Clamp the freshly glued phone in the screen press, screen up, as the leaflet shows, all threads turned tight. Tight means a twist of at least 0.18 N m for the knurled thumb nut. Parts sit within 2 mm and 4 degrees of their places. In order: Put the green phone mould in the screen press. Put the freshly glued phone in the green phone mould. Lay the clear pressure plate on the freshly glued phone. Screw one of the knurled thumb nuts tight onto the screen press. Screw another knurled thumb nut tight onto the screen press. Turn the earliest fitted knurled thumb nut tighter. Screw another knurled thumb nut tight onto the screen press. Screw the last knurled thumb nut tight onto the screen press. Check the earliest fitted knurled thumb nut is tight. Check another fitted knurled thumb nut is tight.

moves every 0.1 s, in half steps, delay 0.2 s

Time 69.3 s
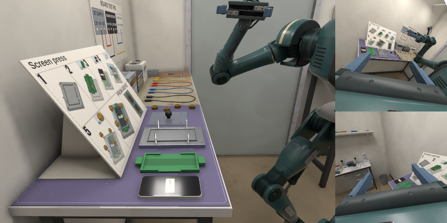C522 R548492394455508411411487544110e557550482 L612511327413506549547482586110e673580312

hold
B501499495
B504496484
B508491467
B512487452
B515484440
B517482433
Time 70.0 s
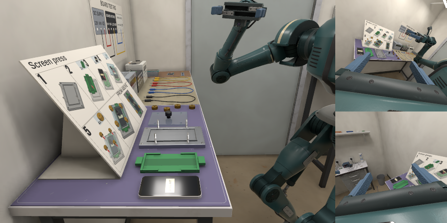C522 R541492408446508416416487553110e559550492 L598511335419506558556482581110e661580313

B517481429
B516481430
B515483436
B513486445
B510490458
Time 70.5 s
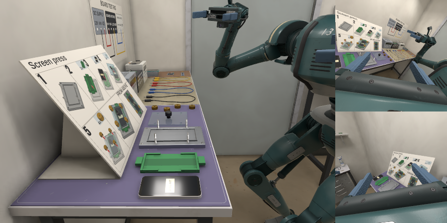C522 R531492444427508432432487572110e569550521 L568511359435506576574482565110e623580323

B507493473
hold
hold
hold
hold
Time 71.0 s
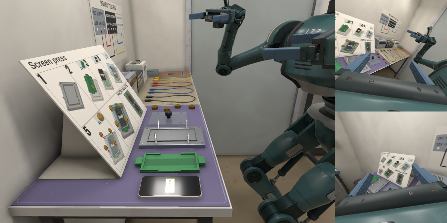C522 R530492454423508437437487576110e574550530 L562511366440506580578482560110e611580328

hold
L487512494495494497460
L470530484487488494460
L444554469476476484460
L420572453468466478460
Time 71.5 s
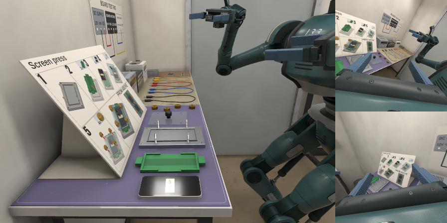C522 R530492454423508437437487576110e574550530 L559514365437511577575483564095e613580327

L406586447463458471460
L401596448463454467467
L410602462465452461500e504458455
L430604476469452459500e487454458
L453604487473450459500e476452462
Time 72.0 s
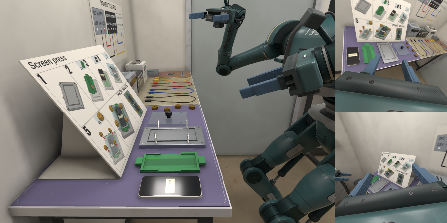C522 R530492454423508437437487576110e574550530 L536537354424549542544491590050e617572317

L471600491478452458500e465456472
L470588488483460465500e457470488
L465572486490470475500
L471548491496484485500
L484524497499494493500
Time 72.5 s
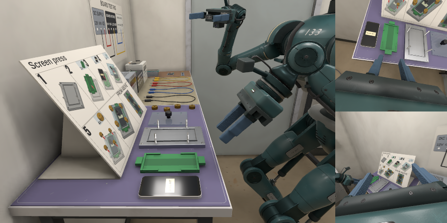C522 R530492454423508437437487576110e574550530 L525561351436577504506500600044e608564312

L494510499
L496506500
hold
hold
hold
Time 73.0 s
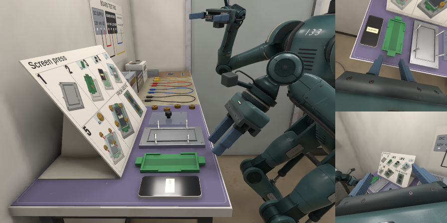C522 R530492454423508437437487576110e574550530 L522565350439579502504500600044e606564313

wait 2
L495506502
L488514501
L479524501
L472530502
L473530501
L478526500
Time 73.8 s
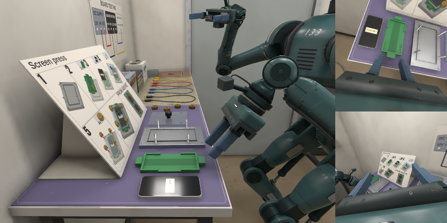C522 R530492454423508437437487576110e574550530 L518569351439579502504500600044e605566314

L485518499
L491510500
L497504501
hold
hold
